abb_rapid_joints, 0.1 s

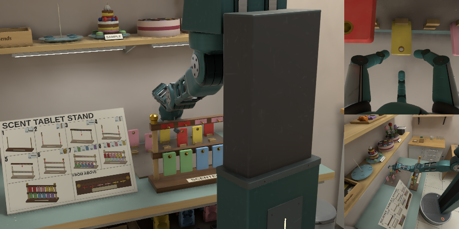R joints 18 58 29 -37 -59 -39, 766 -267 109, 78 -17 -61, 47 79 39, 63, tips 0 -40 152, 35 20 153, -34 20 152. Torso joints 624. Base. Camera -776 693 667, 80 -52 -28, -55 -83 -3
MoveAbsJ [17.8,57.7,29.1,-37.0,-59.2,-38.5], vmax, fine, tool0;
g_MoveTo 63.4;
Set_thumb [0.0,-40.2,152.2];
Set_index [35.0,20.2,152.8];
Set_middle [-34.1,19.7,152.0];
Set_torso [623.8];
Set_base [0.0,0.0,0.0];

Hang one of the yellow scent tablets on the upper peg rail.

MoveAbsJ [17.6,58.5,22.5,-40.3,-53.7,-32.3], vmax, fine, tool0;
g_MoveTo 62.8;
Set_thumb [0.0,-39.8,152.2];
Set_index [33.6,19.2,152.3];
Set_middle [-33.7,19.5,151.8];
